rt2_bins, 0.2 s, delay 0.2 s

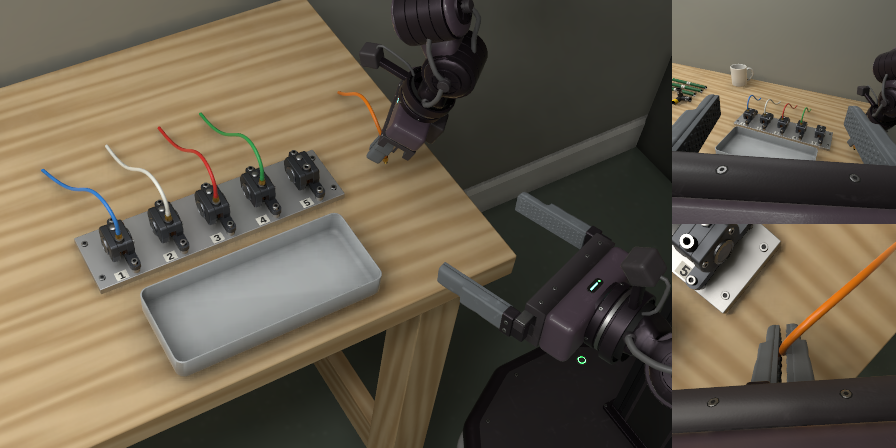R 344 -340 46, 24 -31 -92, -71 -70 5, 4. L 468 24 333, 31 -95 -7, -95 -31 -2, 110. Camera 922 453 1084, -35 -53 -78, -87 49 5

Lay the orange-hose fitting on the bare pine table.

0 128 128 128 128 128 128 255 128 128 128 128 128 128 0
